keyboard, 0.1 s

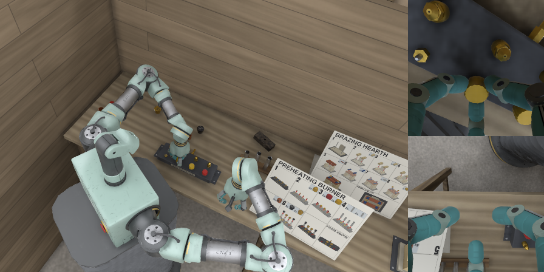R 222 1121 508, 0 100 0, -58 0 82, 41, tips 0 -29 147, 25 14 147, -25 14 147. L 11 1319 799, -2 100 1, 82 1 58, 20, tips 0 18 146, 16 -9 146, -15 -8 146. Base. Camera 2232, 8 81 58, 99 -10 0

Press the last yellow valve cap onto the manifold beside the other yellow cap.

L> x15
